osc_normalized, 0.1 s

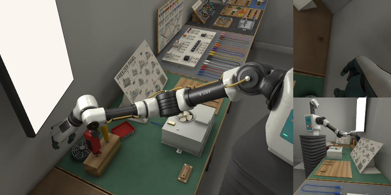R 520 -653 144, 7 -35 -93, 100 -2 8, 21, tips 15 22 124, 15 72 125, 6 43 74, -10 40 66, -21 39 60. Base. Camera 642 77 927, -47 -60 -64, -77 63 -3

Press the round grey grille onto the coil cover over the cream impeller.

[-0.088, -0.051, -0.008, -0.014, 0.004, 0.102, 0.57, 0.000, 0.000, 0.000, 0.000, 0.000, 0.000, 0.000, 0.000, 0.000, 0.000, 0.000, 0.000, 0.000, 0.000, 0.000, 0.000, 0.000, 0.000]
